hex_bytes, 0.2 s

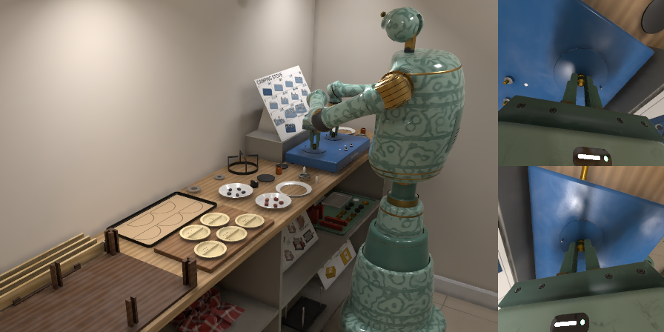R 411 764 2374, 0 100 0, 99 0 -11, 14. L 299 764 2201, 0 100 0, -95 0 33, 14. Base. Camera 1706, 0 37 93, 100 0 0

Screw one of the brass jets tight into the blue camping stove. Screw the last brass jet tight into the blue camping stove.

8008008008058067FABB67FF7FF8007F58197F8C4D800800800
